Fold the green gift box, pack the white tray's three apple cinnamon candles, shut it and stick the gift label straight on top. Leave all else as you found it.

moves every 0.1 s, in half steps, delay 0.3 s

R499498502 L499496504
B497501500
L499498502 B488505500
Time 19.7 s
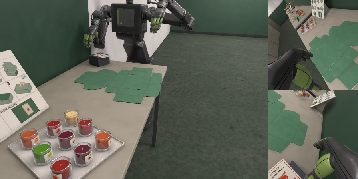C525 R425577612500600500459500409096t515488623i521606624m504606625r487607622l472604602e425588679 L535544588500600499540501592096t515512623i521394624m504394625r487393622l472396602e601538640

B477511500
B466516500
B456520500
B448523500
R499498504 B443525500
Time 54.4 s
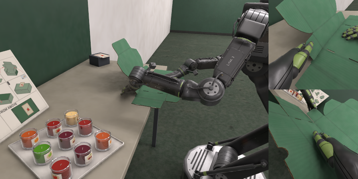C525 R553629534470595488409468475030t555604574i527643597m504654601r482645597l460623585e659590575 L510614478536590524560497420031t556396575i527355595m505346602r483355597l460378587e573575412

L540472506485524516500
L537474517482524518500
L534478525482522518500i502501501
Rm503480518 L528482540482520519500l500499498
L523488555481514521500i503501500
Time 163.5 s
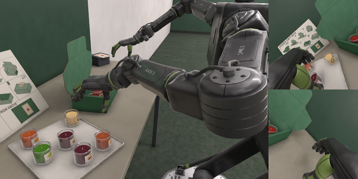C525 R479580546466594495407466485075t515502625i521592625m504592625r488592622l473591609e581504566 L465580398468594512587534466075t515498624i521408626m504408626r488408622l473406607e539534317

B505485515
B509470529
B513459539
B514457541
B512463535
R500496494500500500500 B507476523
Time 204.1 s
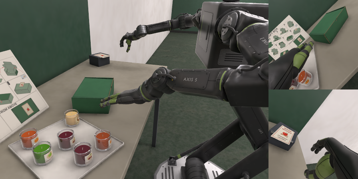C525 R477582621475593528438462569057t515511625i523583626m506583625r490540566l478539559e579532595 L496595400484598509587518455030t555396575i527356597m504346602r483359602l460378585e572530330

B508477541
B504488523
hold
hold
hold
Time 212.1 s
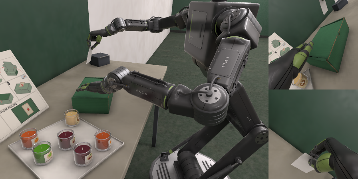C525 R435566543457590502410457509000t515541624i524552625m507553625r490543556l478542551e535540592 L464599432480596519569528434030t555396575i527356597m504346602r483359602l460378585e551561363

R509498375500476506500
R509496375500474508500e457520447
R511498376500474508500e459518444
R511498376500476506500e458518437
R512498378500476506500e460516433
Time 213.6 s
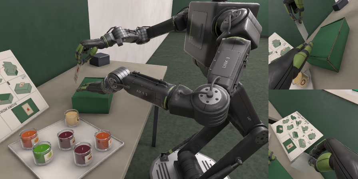C525 R439566472450584481422446468000t515542624i524552625m507553626r490543556l478542551e512551559 L464599432480596519570528434030t555396575i527356597m504346602r483359602l460378585e551561363

R503498505
hold
Ri498494497m499496498
hold
hold
B500503497
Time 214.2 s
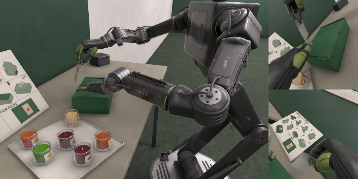C525 R439566472450584480422446468000t515542624i524552625m507553626r490543556l478542551e513551560 L464599432480596519570528434030t555396575i527356597m504346602r483359602l460378585e551561363

B498512489
B496524478
B495536467
B494546458
B494553451
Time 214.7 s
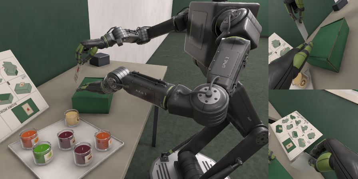C525 R439566474450584481421446470000t515542624i523552624m506553626r490543556l478542551e517551557 L463599432480596519568527432030t555396575i527356597m504346602r483359602l460378585e549561360

B494557447
B494558447
B493555449
B494549453
B495542460
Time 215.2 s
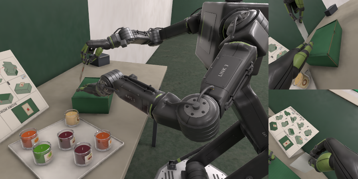C525 R446566472447584490417446483000t515542624i523552624m506553626r490543556l478542551e537551542 L463599428484596523556528422030t555396575i527356597m504346602r483359602l460378585e533561342

B496532471
B497520482
R503498505
hold
hold
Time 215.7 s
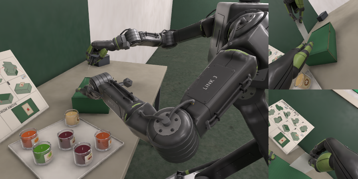C525 R451566471447584498416447496000t515542624i523552624m506553626r490543556l478542551e551551529 L461599424488596525543528414030t555396575i527356597m504346602r483359602l460378585e520561331

hold
hold
hold
hold
hold
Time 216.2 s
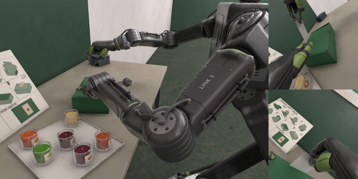C525 R452566472446584498416446496000t515542624i523552624m506553626r490543556l478542551e551551529 L461599426488596525543528414030t555396575i527356597m504346602r483359602l460378585e520561331

hold
R505510504498504508500
R507520504498508514500
R509526505499508518500
R508524502499508518500
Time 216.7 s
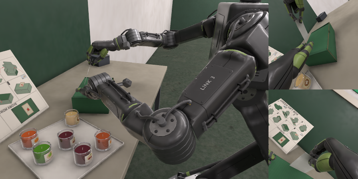C525 R451566472446584499416446497000t515542624i523552624m506553626r490543556l478542551e551552528 L461599425488596525543528414030t555396575i527356597m504346602r483359602l460378585e520561330

R507528504498508514500
R510526503497506511500
R516526503
R521526500
R525528501
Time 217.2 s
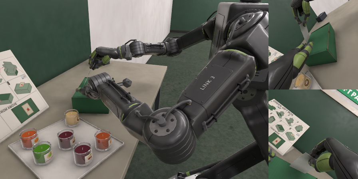C525 R453573473435576502424435504000t515542624i523552624m506553626r490543556l478542551e557563526 L461599425488596525543528414030t555396575i527356597m504346602r483359602l460378585e520561330

R525528499e518512503
R525528501e516512503
R521528500e516512501
R519530499e517514499
R516528501e515514498 L501498504500502500500
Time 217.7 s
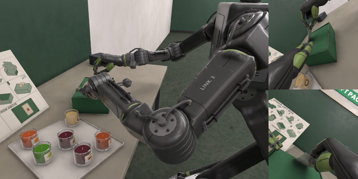C525 R458581473433574502426433505000t515542624i523552624m506553626r490543556l478542551e563567526 L461599425488596525543528414030t555396575i527356597m504346602r483359602l460378585e520561330

R515526500e513514498 L490502526498510499500
R513522500e511510497 L477506554496518499500
R510520501e509508497 L470510570495524496500
R508518502e507508496 L469512574495524496500
R506512502e503506497 L473512567496522499500
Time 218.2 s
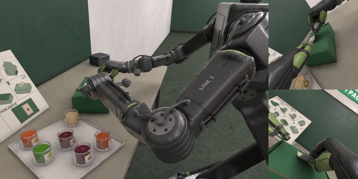C525 R462589473433574502426433504000t515542624i523552624m506553626r490543556l478542551e567571526 L459599428489596525539527412030t555396575i527356597m504346602r483359602l460378585e516561337

Re501502498 L480514552498518499500
L492522527498510499500
L500530508
L503534497
L504534495500500500500r499498497
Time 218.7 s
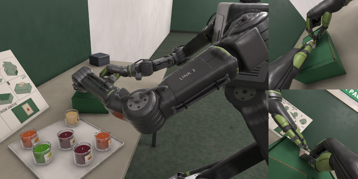C525 R463593473433575502426433505000t515542624i523552624m506554626r490543556l478542551e568572526 L452604445497597522521523405030t555396575i527356597m504346602r483359602l460378585e508561357

L504530495m500501501r499503503
Lr499501500
Li500502502m500503504r499504503
Lm500504505r498502500
Rt500508498i499496499m500497499 Li500502503m500505506r498504503
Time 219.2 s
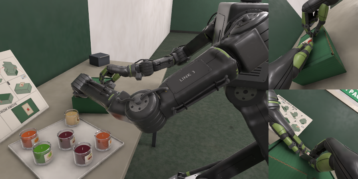C525 R463593473433575502426433505000t515541624i523552624m506554626r490543556l478542551e568572526 L452609445495596526520526406032t555396575i527355595m504343598r483354596l460378585e510564358

R502494501t500503499i500499499m500499499 Lm500506507r498503502
R502492501t500499500i500501500m500501500 Li500503504m500507508r498504503
Rt500497500i500503500m500503500 Li500502502
R502492501t500495499i500505500m500506500 Lm500508509r498504504
Rt500484499i500516500m500516499r500498504l501499504 Li500502503m500508509
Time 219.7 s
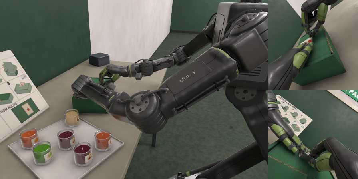C525 R463593473433575502426433505000t515541624i523553624m507554626r490543556l478542551e568572526 L452609446495596526520527406032t555396575i527355595m504343598r483353594l460378585e510564358

R502492499t499483499i500514501r500499503l500499503 Li500504504m500509510r498504505
Rt499485499m500509500r500498507l501498505
R507494498t499490499r500500504l500499503 Li500503503m499509510r499504506
R511496499500500492500i500501500r500500504l500500503 Li499504504m499509510
R517496499501500484500r500500502l500500503 Lm499510511
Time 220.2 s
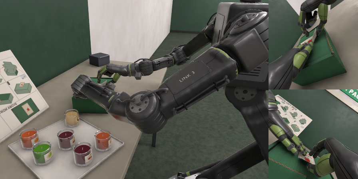C525 R462592473433574502426433505029t515524624i523568625m507569625r490542559l478540554e568572526 L452609446495596526520527406031t555396575i527356596m505344599r482354595l460378585e510564358

R521496500499500481500t499496500r500500502l501500502 Li499504505m498510511
R521496498499500481500r500500502 Li498504505m496511512r498504505
R517496499t498498500l501500501 Lr498505505
Rr500499501 Li497504504m494512512r498505505
Rt500503501 Lm494512512
